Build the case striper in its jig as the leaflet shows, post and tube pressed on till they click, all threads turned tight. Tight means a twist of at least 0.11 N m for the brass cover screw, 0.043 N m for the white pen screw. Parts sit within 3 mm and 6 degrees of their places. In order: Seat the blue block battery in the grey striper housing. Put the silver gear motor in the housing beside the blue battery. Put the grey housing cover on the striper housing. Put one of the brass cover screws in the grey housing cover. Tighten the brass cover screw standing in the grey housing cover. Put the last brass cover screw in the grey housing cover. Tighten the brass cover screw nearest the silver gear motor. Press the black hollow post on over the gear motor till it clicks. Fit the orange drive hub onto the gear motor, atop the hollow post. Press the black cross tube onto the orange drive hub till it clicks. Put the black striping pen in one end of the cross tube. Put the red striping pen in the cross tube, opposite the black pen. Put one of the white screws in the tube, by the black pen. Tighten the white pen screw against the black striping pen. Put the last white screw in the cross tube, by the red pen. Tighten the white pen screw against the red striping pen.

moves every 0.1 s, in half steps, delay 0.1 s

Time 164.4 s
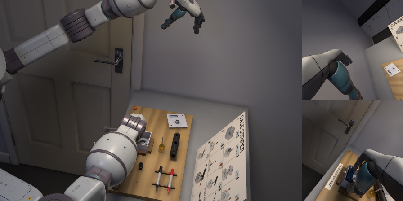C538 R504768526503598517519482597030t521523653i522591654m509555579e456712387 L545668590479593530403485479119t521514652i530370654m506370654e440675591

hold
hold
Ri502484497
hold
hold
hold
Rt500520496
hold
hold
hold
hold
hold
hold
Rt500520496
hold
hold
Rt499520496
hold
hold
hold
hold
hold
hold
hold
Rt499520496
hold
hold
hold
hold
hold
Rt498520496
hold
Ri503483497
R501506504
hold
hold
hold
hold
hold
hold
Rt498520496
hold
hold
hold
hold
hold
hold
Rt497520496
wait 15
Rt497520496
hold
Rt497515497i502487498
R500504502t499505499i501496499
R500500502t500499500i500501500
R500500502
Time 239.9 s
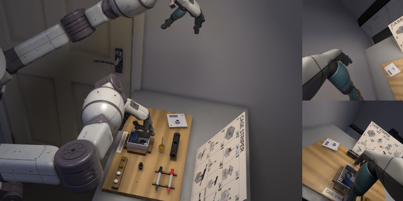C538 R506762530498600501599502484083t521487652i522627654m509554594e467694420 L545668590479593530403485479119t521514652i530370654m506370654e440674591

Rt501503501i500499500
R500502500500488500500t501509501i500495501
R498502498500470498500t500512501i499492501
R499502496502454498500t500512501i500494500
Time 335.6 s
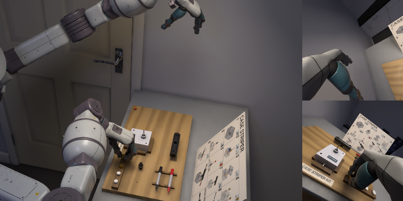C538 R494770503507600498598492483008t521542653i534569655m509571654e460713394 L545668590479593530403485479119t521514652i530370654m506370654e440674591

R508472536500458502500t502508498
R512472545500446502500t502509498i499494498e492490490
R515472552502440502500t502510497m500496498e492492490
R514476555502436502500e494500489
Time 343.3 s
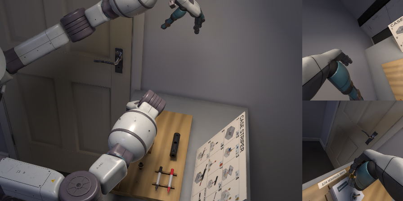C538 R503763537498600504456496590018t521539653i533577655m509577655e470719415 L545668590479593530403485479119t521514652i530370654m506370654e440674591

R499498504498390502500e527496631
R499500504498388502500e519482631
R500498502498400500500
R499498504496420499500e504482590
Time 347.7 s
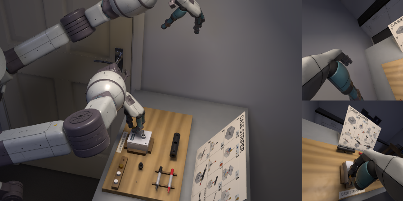C538 R502765538502600500567499426008t521542653i533570654m509571654e468684449 L545668590479593530403485479119t521514652i530370654m506370654e440674591

R500500500498538502500t503510498
hold
hold
hold
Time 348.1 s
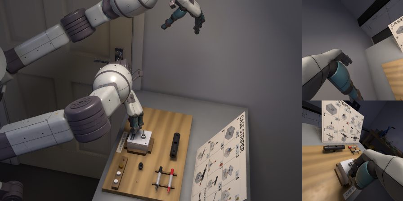C538 R503765539501600498541498409008t521543653i533570654m509571654e468683458 L545668590479593530403485479119t521514652i530370654m506370654e440674591

hold
R500500498500494500500t502506499i499496499m500497499
R500500498500486500500t500502500i500499500m500499500
R500496498500470500500t500499500i500500499m500501500e496486479
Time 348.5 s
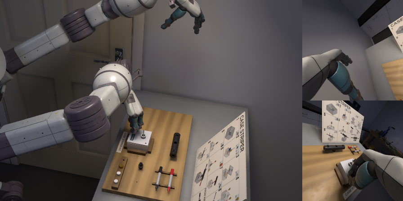C538 R502764539501600498542498409008t521543653i534571655m509571655e468683458 L545668590479593530403485479119t521514652i530370654m506370654e440674591

R500494498500452500500i500501500
R500494498500426500500m500501500e491478435
R500498498500404500500t500500499i500501500m500501500e490482409
R499498496502392500500t500497500i500503500m500504500
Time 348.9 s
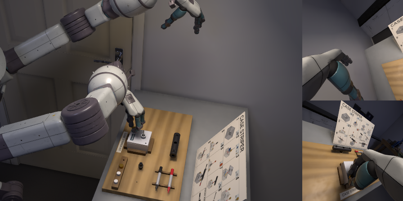C538 R503764539502600498570497428011t521541654i534572655m509573655e467680451 L545668590479593530403485479119t521514652i530370654m506370654e440674591

R499500496502390500500t500497500e487506372
R501500496502388500500i500503500
R500500498502390500500t500500499i500502500e482532373
R500500498504396501500t500501500i500502500m500501500e481538383
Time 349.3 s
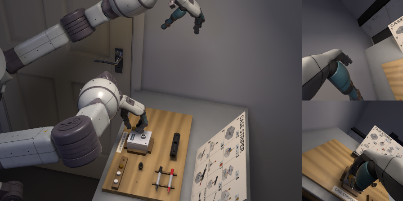C538 R503764538502600499600498497017t521538653i534575655m509576655e464681428 L545668590479593530403485479119t521514652i530370654m506370654e440674591

R500500498504400501500e479530403
R501500496504412501500e481524425
R500498498504424501500
R500500498504432503500e495532462
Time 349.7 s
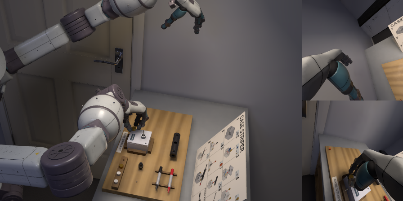C538 R503764538503600501578497562018t521539653i534577655m509577655e461686409 L545668590479593530403485479119t521514652i530370654m506370654e440674591

R504500499504436503500
R504500501504438503500e512568480
R502500502504438503500e521600485
R502502500502436502500
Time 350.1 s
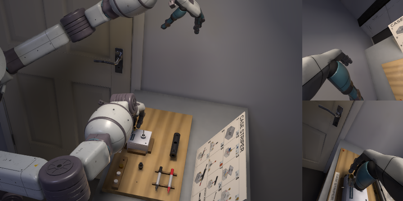C538 R503763538502600503542497591018t521539653i534577655m509577655e461695403 L545668590479593530403485479119t521514652i530370654m506370654e440674591

R502502500502432502500
R502498502502426502500
R500500502500420502500
R500502502500410502500e533550575
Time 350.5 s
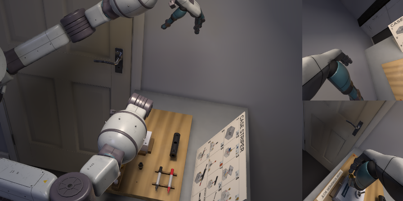C538 R503763537500600504496496600018t521539653i534577655m509577655e466712406 L545668590479593530403485479119t521514652i530370654m506370654e440674591

R502500502500402502500
R501500504500394502500e534524614
R501502504498390502500
R501500504498388502500e523490632
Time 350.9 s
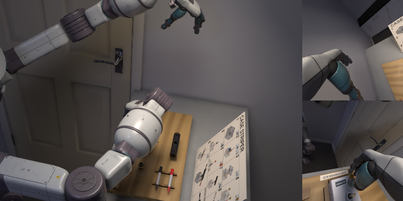C538 R503764537498600504434495575018t521539653i534577655m509577655e472721422 L545668590479593530403485479119t521514652i530370654m506370654e440674591

R499498504496392501500
R499494504496410499500e507478605
R498498502496432499500e503476576
R500498500496460499500
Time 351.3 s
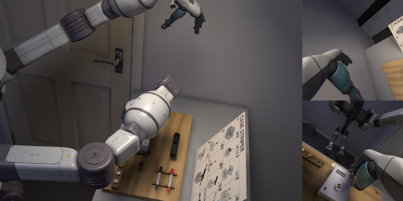C538 R503764538496600503401495512018t521539653i534577655m509577655e475719446 L545668590479593530403485479119t521514652i530370654m506370654e440674591

hold
hold
hold
R500502500t500502500i500499500m500498500
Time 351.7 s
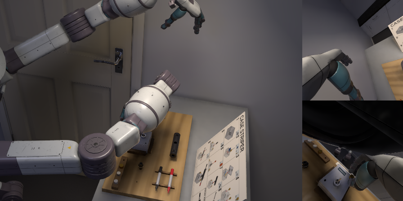C538 R503764538496600501400496495018t521539653i534577655m509577655e475717451 L545668590479593530403485479119t521514652i530370654m506370654e440674591

R500504500t500505500i500495500m500494500
Rt500505500
R500504500t500502500i500495500m500494500
Rt500500499i500495500m500500499
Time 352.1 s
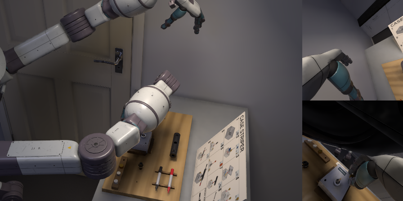C538 R503764538496600500400496495011t521542654i534573655m509573655e475717451 L545668590479593530403485479119t521514652i530370654m506370654e440674591

R500502500500502500500i500494500m500500499
R500502500500522500500t500505499i500499500m500496499e500496480
R500502500500546500500t501509499i499499499m500494499
R500502498502576500500t501510498i499499498m500494498e496500420
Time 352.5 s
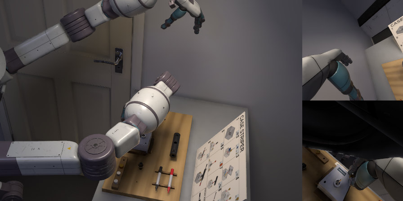C538 R503764538496600500400496505009t521542653i534570655m509572655e475717450 L545668590479593530403485479119t521514652i530370654m506370654e440674591

R498502498502596500500i499497498
R499502496502610500500t501510497i499496498e482498373
R498502498502612500500e475490371
R496500497504608501500i499495499m499494498e468480376
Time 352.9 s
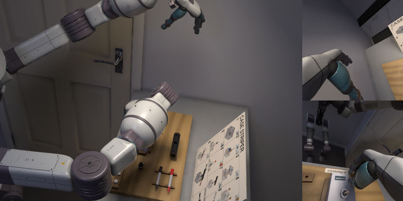C538 R503765538497600501425497567007t521543653i534571654m510572655e474717431 L545668590479593530403485479119t521514652i530370654m506370654e440674591

R496502497504604501500e463464390
R498502500504594501500
R498500500504582499500e467444437
R498502500504576499500
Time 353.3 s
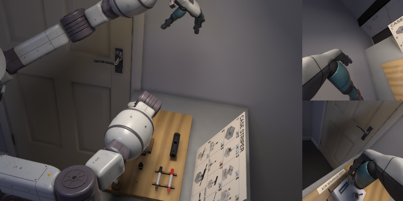C538 R503764538498600503486497599007t521543653i534570655m509571655e467709410 L545668590479593530403485479119t521514652i530370654m506370654e440674591

R498502500502570498500e471426470
R498502500502564500500
R500502500502560500500e477422502
R498502500500560498500e485446505
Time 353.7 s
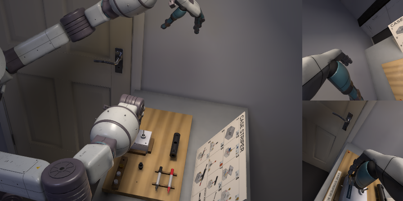C538 R503764538499600504533496594007t521543653i534571655m509571655e462695404 L545668590479593530403485479119t521514652i530370654m506370654e440674591

R498502500498562498500e497486504
R500502500500564498500e511526506
R502500502500566500500e522548514
R502500502500576500500e530558534
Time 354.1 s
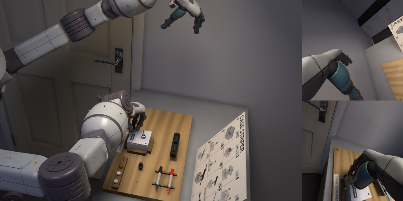C538 R502765538501600504570497571007t521543653i534571655m509571655e461691405 L545668590479593530403485479119t521514652i530370654m506370654e440674591

R502500502498590500500
R500500502498602498500
R501500504496608499500
R501500504496612499500e528480627
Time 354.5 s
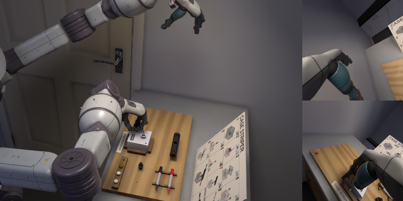C538 R502765538502600503599498514007t521543653i534571655m509571655e466697415 L545668590479593530403485479119t521514652i530370654m506370654e440674591

R502500502496612499500e521478632
R502500502494612499500e503444639
R500502502494612501500e487420640
R500498502496600501500e479426624
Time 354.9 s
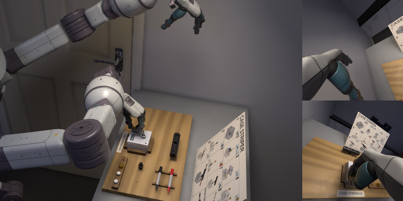C538 R502765538502600500580499440007t521542653i534570655m509570655e470691440 L545668590479593530403485479119t521514652i530370654m506370654e440674591

R500498500496580501500
R500500500496552501500
R500500498498524502500e500502524
hold
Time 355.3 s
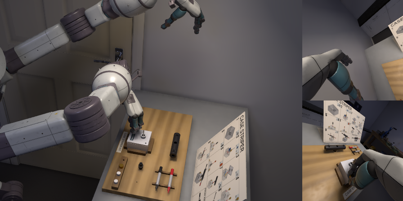C538 R502765539501600498542498409007t521543653i534570655m509570655e468683457 L545668590479593530403485479119t521514652i530370654m506370654e440674591

hold
hold
Rt502509497m500497498
R500500500500496500500t501505499i499498499m500499499
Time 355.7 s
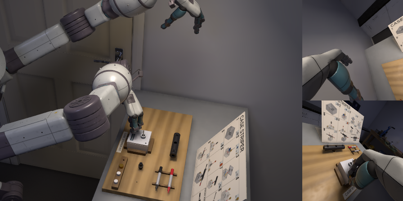C538 R502765538501600498541498409007t521542653i534570655m509570655e468683458 L545668590479593530403485479119t521514652i530370654m506370654e440674591

R500500500500492500500t500501500i500501500m500499500
R500498498500478500500t500499500m500501500
R500494498500462500500
R500494498500438500500t500499500i500501500m500501500e493480450
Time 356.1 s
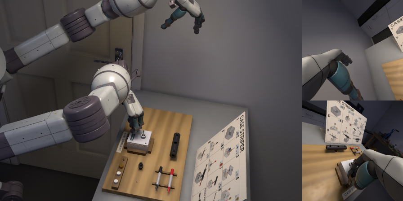C538 R502765538501600498551498414010t521541654i534571655m509571655e467682457 L545668590479593530403485479119t521514652i530370654m506370654e440674591

R500494498500414500500t500499500m500501500
R498498498502396500500t500496500i500505500m500505500e488486396
R499500496502390500500i500505500m500506500
R499500496502390500500t500498500m500504500e487516372
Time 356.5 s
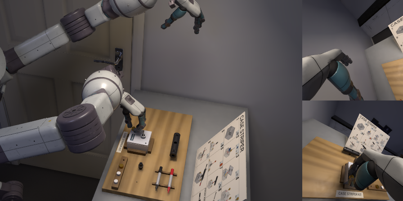C538 R502764538502600499591498459016t521538654i534574655m509575655e466679443 L545668590479593530403485479119t521514652i530370654m506370654e440674591

R500500498502390500500t500501500e485528371
R500500498504392501500t500502500e481536379
R500500498504398501500
R501502496504406501500e479524415
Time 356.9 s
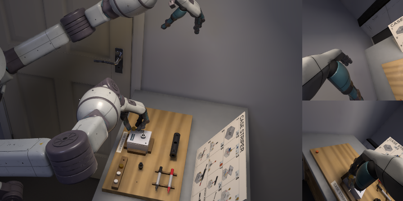C538 R503764538502600500594498534019t521538654i534577655m509577655e463683419 L545668590479593530403485479119t521514652i530370654m506370654e440674591

R503500496504418501500
R500498498504428501500e489520457
R500500500504434503500
R502502500504436503500
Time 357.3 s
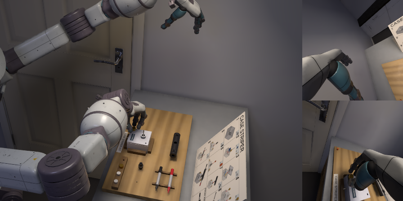C538 R502763538502600502561497579018t521539654i534577655m509577655e460688406 L545668590479593530403485479119t521514652i530370654m506370654e440674591

R504502501504438503500e518590481
R504502501502438502500e524610490
R502502500502436502500
R502502500502430502500
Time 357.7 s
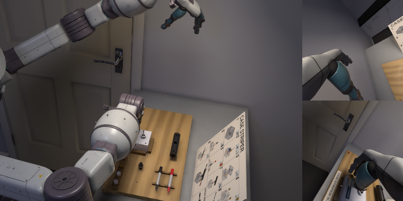C538 R503764538501600504521496598018t521539654i534577655m509577655e463703403 L545668590479593530403485479119t521514652i530370654m506370654e440674591

R500500502500426502500e524560537
R500502502500420502500
R502500502500408502500e532544579
R504502503500398502500
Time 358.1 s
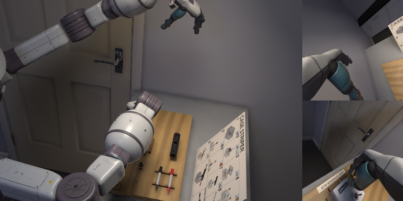C538 R503764537499600504468496595018t521539654i534577655m509577655e468716409 L545668590479593530403485479119t521514652i530370654m506370654e440674591

R501500504498392502500e534518624
R499500504498390502500e527500629
R499498504496390501500e520480634
R499500504496398499500
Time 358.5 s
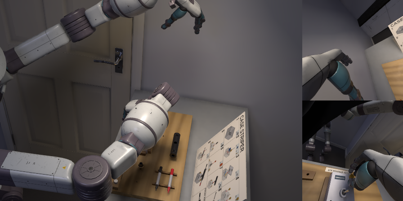C538 R503764537496600504411495546018t521539654i534577655m509577655e474721431 L545668590479593530403485479119t521514652i530370654m506370654e440674591

R499498504496418499500e505482594
R500500502496444499500e502478565
R500498500496472499500
R500500500496490499500
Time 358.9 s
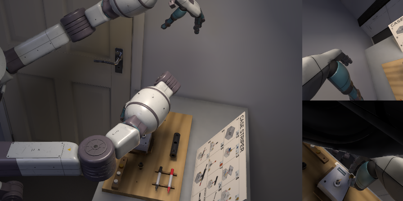C538 R503764538495600502400496496018t521539654i534577655m509577655e475718449 L545668590479593530403485479119t521514652i530370654m506370654e440674591

hold
hold
Rt500504500i500496500m500496500
R500502502t500506500i500494500m500494500
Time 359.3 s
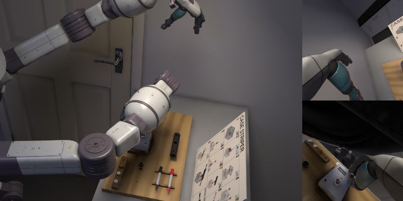C538 R503764538496600501400496495018t521539654i534577655m509577655e475717451 L545668590479593530403485479119t521514652i530370654m506370654e440674591

R498504500t500506500i500494500m500494500
R498504500i499494499m500493499
R500504500t500503499i499498499m500498499
R500504500500504500500t501507497i499498499m500497498
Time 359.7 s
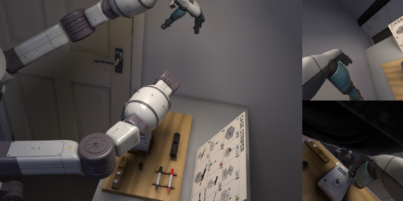C538 R503764538496600501400496495009t521542654i534571655m509571656e475717451 L545668590479593530403485479119t521514652i530370654m506370654e440674591

R500504500500522500500t501511497i499497499m500496498e500496480
R500504498500546500500t501512497i499496499m500495498
R500504498500576500500e496500422
R498504498502598500500i499495498
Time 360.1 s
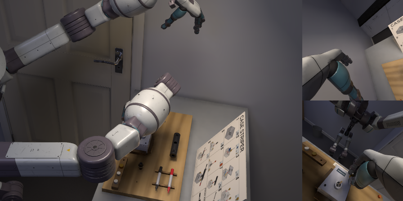C538 R503764538496600501401496516007t521543654i534571655m509571655e475717447 L545668590479593530403485479119t521514652i530370654m506370654e440674591

R498504498502610500500e481498370
R498504498504612501500
R496504499504608501500e468480376
R496504499504604501500
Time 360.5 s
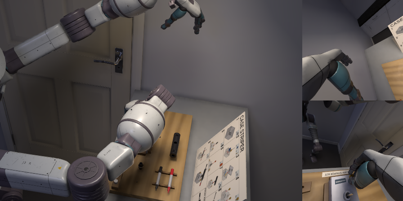C538 R503764538498600502440497580007t521543654i534571654m509571655e472716425 L545668590479593530403485479119t521514652i530370654m506370654e440674591

R498504500504594501500e465452414
R498504500504584501500
R498504500502576498500e468430454
R498504500502570498500
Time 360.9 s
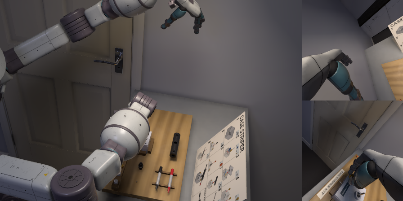C538 R503764538499600503499497600007t521543654i534571654m509571655e465706408 L545668590479593530403485479119t521514652i530370654m506370654e440674591

R498504500502564498500e474422487
R500504500502562500500
R498504500502560500500e485448505
R498504500500562498500e497488504
